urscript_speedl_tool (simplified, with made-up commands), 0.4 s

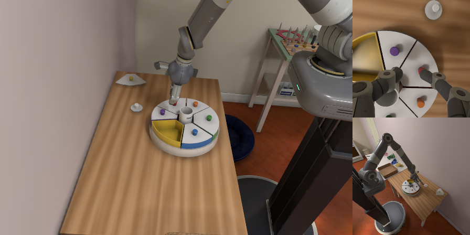R 42 657 910, -15 98 12, 1 -12 99, 30, tips 0 -28 176, 30 123 158, 0 26 178, -30 124 157. Camera 812, 6 65 76, 100 -9 0

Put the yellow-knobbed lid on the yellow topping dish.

speedl(in_tool([0.115, 0.189, 0.044, -0.05, 0.14, -1.71]), a=5)
rq_move(204)
set_thumb([0.000, 0.000, 0.000])
set_index([0.000, 0.000, 0.000])
set_middle([0.000, 0.000, 0.000])
set_ring([0.000, 0.000, 0.000])
